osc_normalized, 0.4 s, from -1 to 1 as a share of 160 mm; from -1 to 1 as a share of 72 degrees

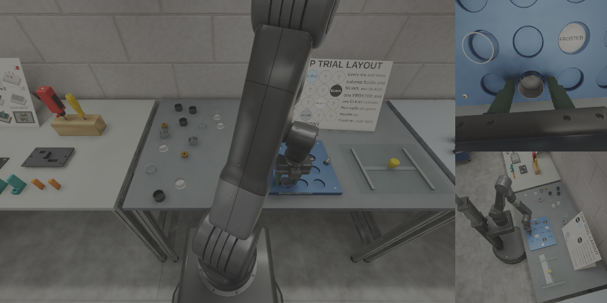R 322 -212 35, 0 0 -100, 1 -100 0, 52. Base. Head 0 49. Camera -91 -1 670, 66 0 -75, 0 -100 0

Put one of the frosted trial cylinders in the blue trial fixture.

[-0.002, 0.012, 0.147, 0.000, 0.000, 0.000, 0.05, 0.000, 0.000, 0.000, 0.000, 0.000]
